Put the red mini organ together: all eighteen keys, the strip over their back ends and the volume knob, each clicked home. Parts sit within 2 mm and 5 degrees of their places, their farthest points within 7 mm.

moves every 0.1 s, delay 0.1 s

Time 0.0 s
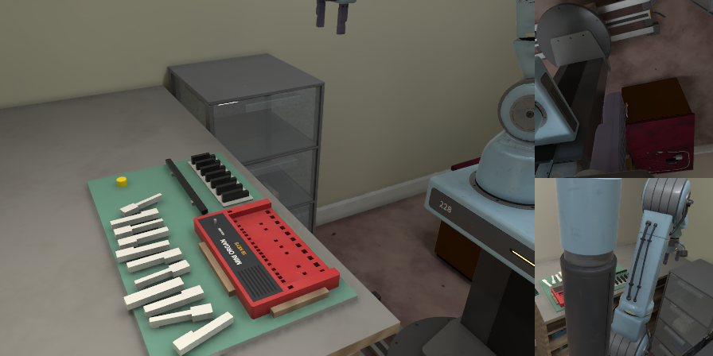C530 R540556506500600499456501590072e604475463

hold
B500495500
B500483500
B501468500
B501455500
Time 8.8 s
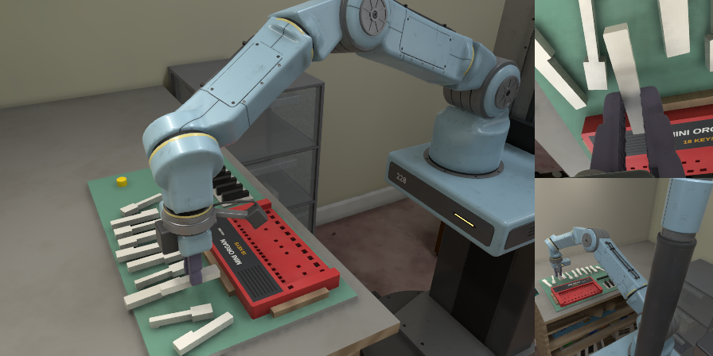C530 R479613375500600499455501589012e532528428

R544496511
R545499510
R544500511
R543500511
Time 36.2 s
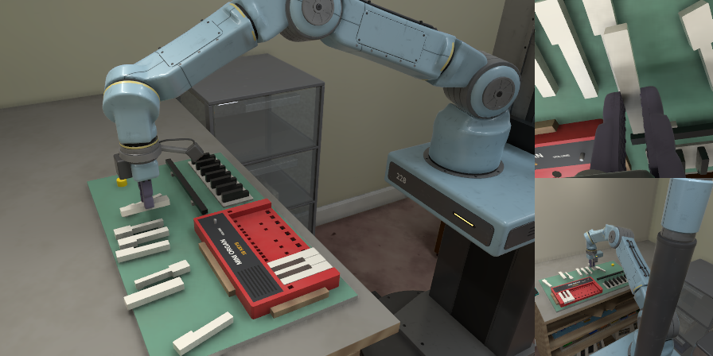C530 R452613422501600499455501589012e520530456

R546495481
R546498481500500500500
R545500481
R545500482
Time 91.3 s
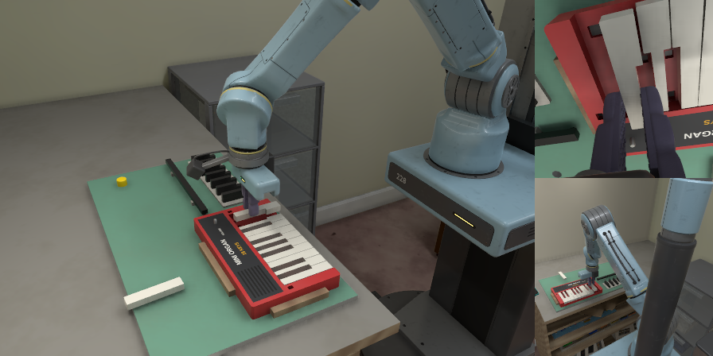C530 R494617424501600500545500411012e550507427

R500508499
R500506499
R500504500
hold
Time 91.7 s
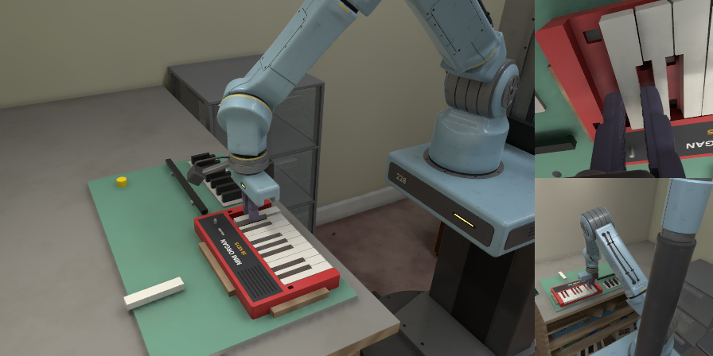C530 R493620424501600500545500411012e549509426

hold
hold
R500500500500500500510
R500500500500500500506
hold
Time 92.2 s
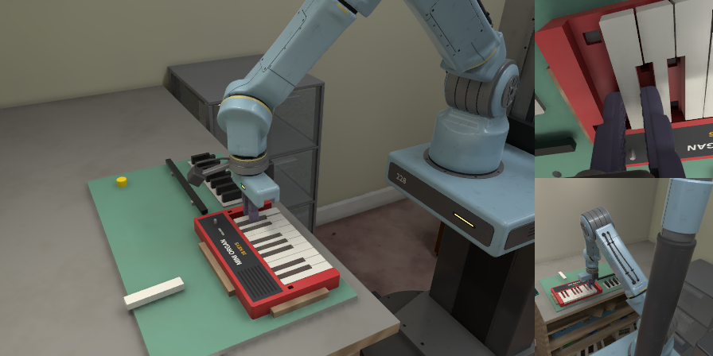C530 R493620424501600500545500411014e549509426

hold
R500498500
R499495500
R500493500
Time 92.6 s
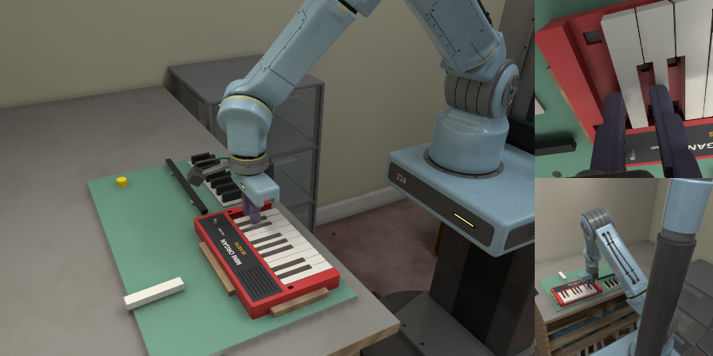C530 R493620424501600500545500411018e550509426

R502494500
R506496499499500500500
R512500496497500499500
R512503496497500499500
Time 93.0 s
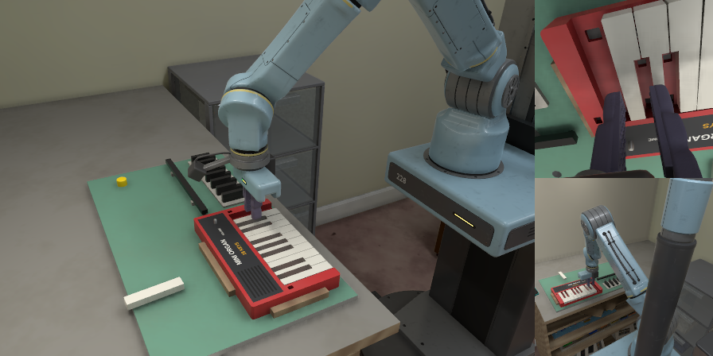C530 R495618424501600499545499411018e551506427

R505506498498500499500
R500508500
R499510500
R500508500
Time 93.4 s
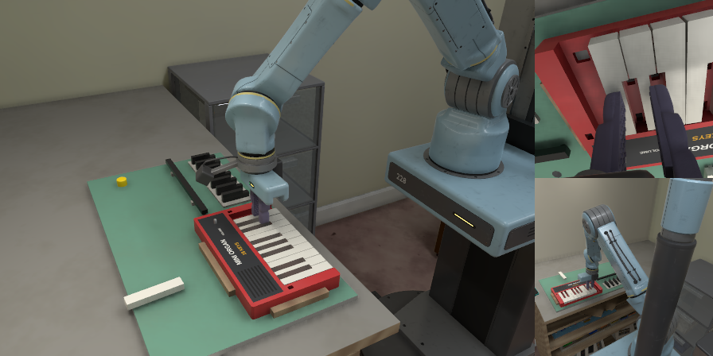C530 R497620423502600496545496411018e550507428

hold
hold
R500499499500500500505
R499492499
